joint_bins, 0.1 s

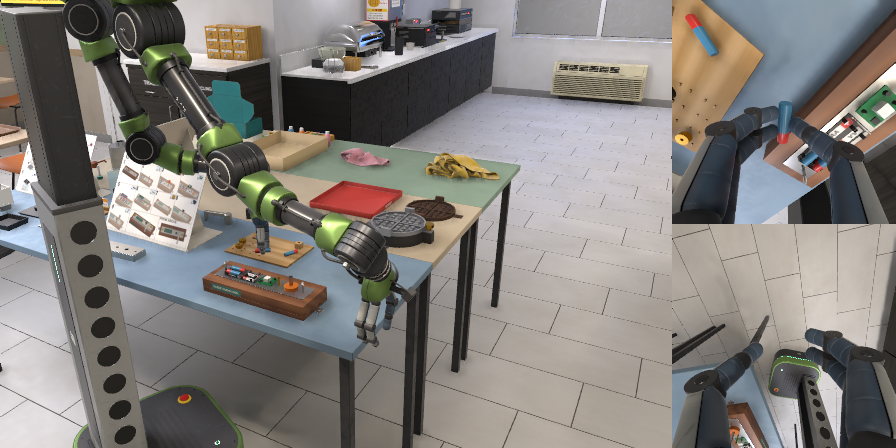R joints 77 38 44 40 -88 81, 281 -783 200, 0 0 -100, -95 -31 0, 46, tips 0 -32 145, 12 31 147, -12 31 147. L joints -36 9 71 40 -80 87, 392 -96 99, 1 0 -100, -54 -84 -1, 9, tips 0 14 145, 12 -13 146, -12 -12 146. Torso joints 817. Base. Camera -400 -1577 902, 54 74 -40, 80 -59 -2

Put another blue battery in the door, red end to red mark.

128 128 128 128 128 128 94 128 128 128 128 128 128 128 128 128 117 131 124 126 119 116 0 128 128 128 128 128 128 128 128 128 128 128 128 128
